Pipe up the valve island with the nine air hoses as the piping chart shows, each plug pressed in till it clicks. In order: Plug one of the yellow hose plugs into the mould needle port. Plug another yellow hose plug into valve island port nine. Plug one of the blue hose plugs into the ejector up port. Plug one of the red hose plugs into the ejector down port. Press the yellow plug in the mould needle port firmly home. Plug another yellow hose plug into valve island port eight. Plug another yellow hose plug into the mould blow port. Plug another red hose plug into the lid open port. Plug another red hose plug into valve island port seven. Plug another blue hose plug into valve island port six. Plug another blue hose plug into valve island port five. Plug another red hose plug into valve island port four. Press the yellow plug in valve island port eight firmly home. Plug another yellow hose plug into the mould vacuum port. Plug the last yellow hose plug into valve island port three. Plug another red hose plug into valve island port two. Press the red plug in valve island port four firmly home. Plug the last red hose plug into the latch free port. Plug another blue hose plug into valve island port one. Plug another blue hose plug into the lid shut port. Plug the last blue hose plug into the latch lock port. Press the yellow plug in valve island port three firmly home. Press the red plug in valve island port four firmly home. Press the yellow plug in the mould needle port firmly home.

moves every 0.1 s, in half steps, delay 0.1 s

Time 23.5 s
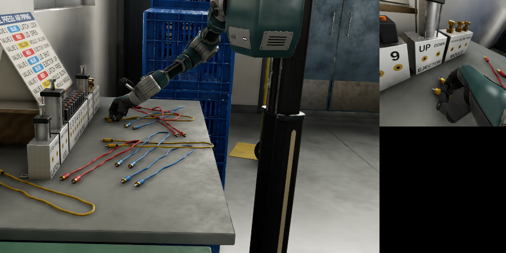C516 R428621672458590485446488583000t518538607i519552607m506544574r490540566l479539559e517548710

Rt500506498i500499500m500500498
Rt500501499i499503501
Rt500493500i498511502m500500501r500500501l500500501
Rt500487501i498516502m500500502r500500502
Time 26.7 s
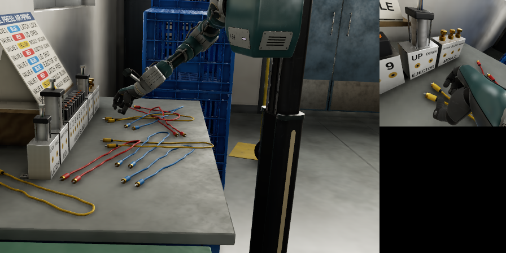C516 R432613675459590485446489583016t517526606i517569608m507544574r490540566l478539560e516537715

hold
hold
hold
hold
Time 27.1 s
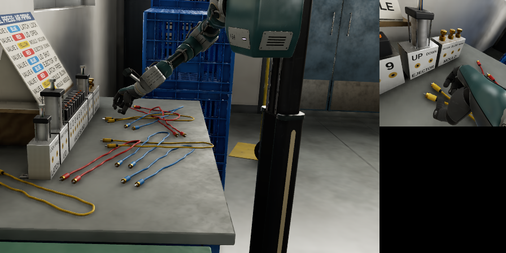C516 R433613675459590485446489583016t517526606i517569608m507544574r490540566l478539560e516537715

hold
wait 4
R492512496500502500500t500502500i500497500
R484524491
R481534487498504498500t500501500i500498500
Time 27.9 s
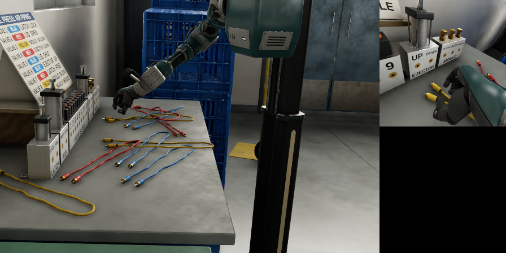C516 R432614675459590485446489584015t517526606i517568608m507544574r490540566l478539560e516538715

R484534489t500502499i500498499
R490532492t500506498i501494498m500500497r500500497l501500498
R498526496t499500500i500499500m499500500r500499500l501500500
R504516494t500499501i500501501m500500501r500500501
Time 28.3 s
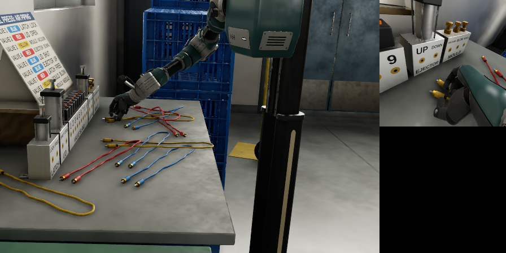C516 R429621673460590485448490585010t517529605i518565607m507544574r490540566l479539559e516547710

R508510490m500500502l500500501
R509506488
R509508488
R509510488i499500500
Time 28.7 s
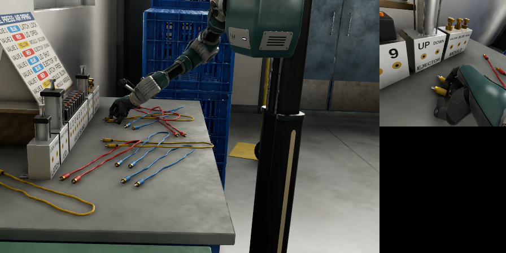C516 R429623672459590486448490585012t517528606i518566608m506543574r490540566l479539560e517549709

R511512488
hold
R506512498
Ri499499501
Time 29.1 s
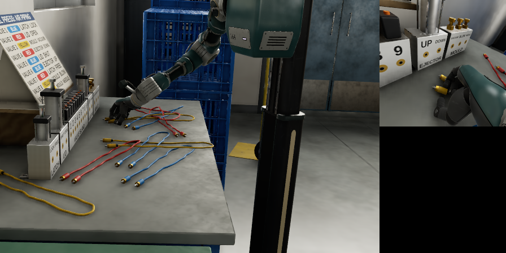C516 R430623669459590486447489584012t517528606i518566607m506543574r490540566l479539560e518551708

hold
hold
hold
R506508500t500503500i500497501
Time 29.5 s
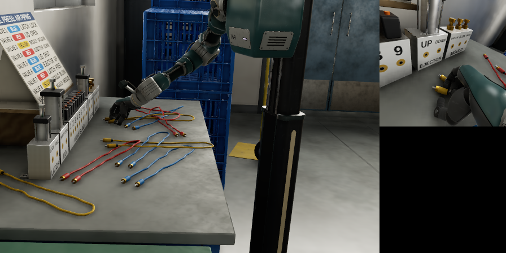C516 R430623670458590486447488584012t517528606i518566608m506543574r490540566l479539560e518551708

R506506500t500505500i500495500
hold
Ri500495500
Ri500496501
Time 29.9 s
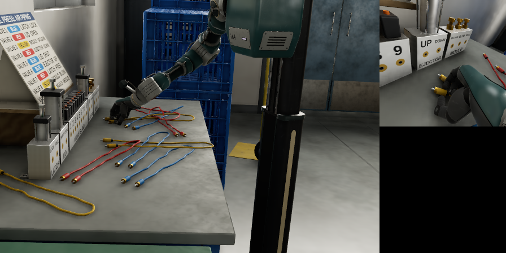C516 R430623670459590486447489584006t517532607i518561607m506543574r490540566l479539560e518551708

Rt500501500i500496501
Ri500499500
Rt500500499i500498498m500500499r500500499
Rt501503498i501496497m500500497r500500497l500500497
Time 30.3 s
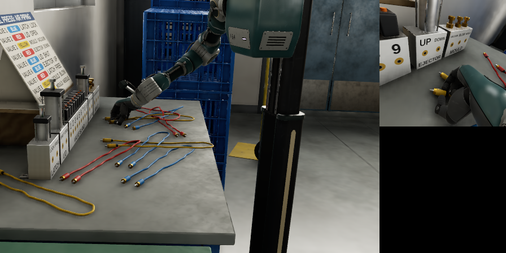C516 R430624670459590486448490585003t517533607i518558608m506543574r490540566l479539560e518551708

Ri501496498
Rt500502499i500497499m500500497r500500497
Rm500500497r500500497l501501498
Rm500500497l501501498
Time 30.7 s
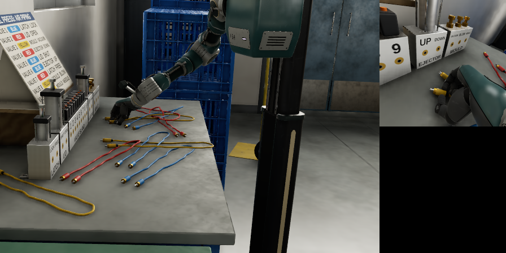C516 R430624670460590485448490585002t518534606i519558607m506544571r490540563l479539557e518551708

Rm500500497r500501497l500501498
R500498500t500502499i501496499l500500498
R502490500i501496498m500500497r500501498l500500498
R502480500500500502500t500504499i501495498r500501498l500501498
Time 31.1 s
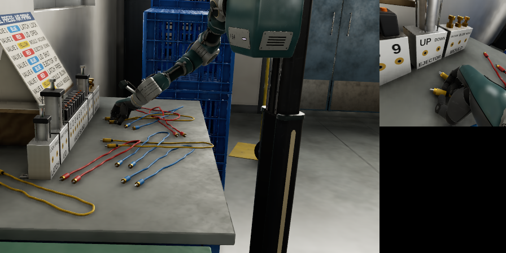C516 R430624670460590485448490585002t518534606i518558608m507544568r490541560l479540554e518551708

R506468500496500510500t500504498m500500497r500501497l500501498e503474518
R508460502489498518500i501495498m500501498
R508456504487498521500m500501498r500501498
R508458504489498520500l500500499
